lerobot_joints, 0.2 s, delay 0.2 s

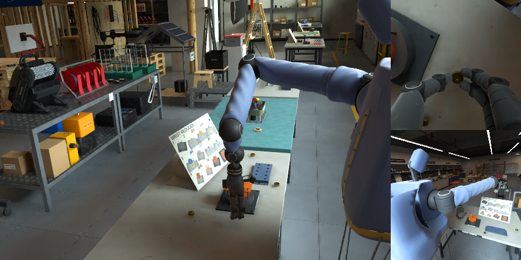R joints 97 32 -118 125 -67 -9 66, 565 -117 50, 0 0 -100, -42 91 0, 15, tips 0 -19 176, 15 19 178, -15 18 177. Torso joints 773. Base. Camera 282 1134 871, 31 -89 -33, -95 -31 -5
{"j1.pos": 97.3, "j2.pos": 31.8, "j3.pos": -118.1, "j4.pos": 125.4, "j5.pos": -66.8, "j6.pos": -8.7, "j7.pos": 65.7, "grip.pos": 10, "thumb_x.pos": 0.0, "thumb_y.pos": -18.9, "thumb_z.pos": 176.1, "index_x.pos": 15.2, "index_y.pos": 18.6, "index_z.pos": 177.7, "middle_x.pos": -15.2, "middle_y.pos": 18.0, "middle_z.pos": 177.4, "t1.pos": 772.6, "forward.pos": 0.0, "left.pos": 0.0, "turn_left.pos": 0.0}

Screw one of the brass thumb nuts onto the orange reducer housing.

{"j1.pos": 100.6, "j2.pos": 33.0, "j3.pos": -118.4, "j4.pos": 127.6, "j5.pos": -66.9, "j6.pos": -6.9, "j7.pos": 51.2, "grip.pos": 0, "thumb_x.pos": 0.0, "thumb_y.pos": -11.0, "thumb_z.pos": 173.2, "index_x.pos": 15.2, "index_y.pos": 11.5, "index_z.pos": 175.5, "middle_x.pos": -15.2, "middle_y.pos": 12.2, "middle_z.pos": 175.4, "t1.pos": 773.1, "forward.pos": 0.0, "left.pos": 0.0, "turn_left.pos": 0.0}
